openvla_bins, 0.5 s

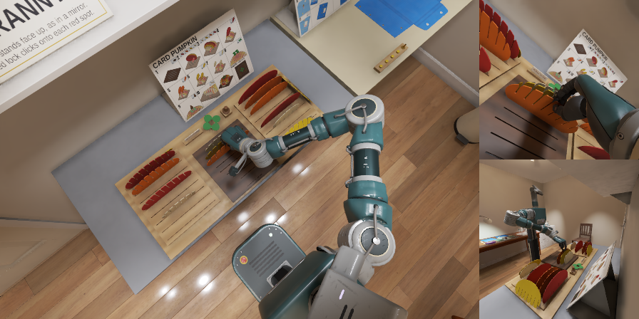R -46 -65 1009, -16 10 98, -69 -72 -4, 0, tips 15 40 124, 24 53 125, 6 52 125, -11 43 56, -22 42 51. Base. Camera 1082, 1 -28 -96

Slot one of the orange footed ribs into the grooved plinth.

128 128 128 128 128 128 14 128 119 130 129 134 129 129 135 130 128 128 128 128 128 128 128 128 128
